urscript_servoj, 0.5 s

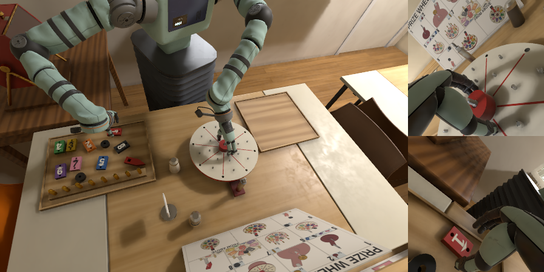R joints -17 76 1 110 138 -120 -93, 203 -447 50, 0 0 -100, -84 55 0, 55, tips 13 5 104, 18 74 105, 3 73 105. L joints 104 1 -109 61 -133 60 -102, 543 -149 72, 1 0 -100, -99 15 -1, 59, tips 13 -4 105, 18 -77 105, 4 -75 105. Torso joints 214. Base. Camera 765 -479 706, -40 39 -83, 62 78 7
servoj([-0.2905, 1.3320, 0.0166, 1.9265, 2.4124, -2.0940, -1.6302]) # right
rq_move(79) # right
set_thumb([0.013, 0.005, 0.104]) # right
set_index([0.018, 0.074, 0.105]) # right
set_middle([0.003, 0.073, 0.105]) # right
servoj([1.8086, 0.0145, -1.9093, 1.0580, -2.3171, 1.0465, -1.7848]) # left
rq_move(68) # left
set_thumb([0.013, -0.004, 0.105]) # left
set_index([0.018, -0.077, 0.105]) # left
set_middle([0.004, -0.075, 0.105]) # left
set_torso([0.214])
set_base([0.000, 0.000, 0.0000])

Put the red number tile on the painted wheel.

rq_move(78) # right
set_index([0.018, 0.073, 0.105]) # right
servoj([1.8626, 0.0490, -1.8905, 1.1117, -2.2895, 1.0724, -1.7996]) # left
rq_move(70) # left
set_index([0.018, -0.075, 0.105]) # left
set_middle([0.004, -0.074, 0.105]) # left
set_base([0.000, 0.000, -0.0001])
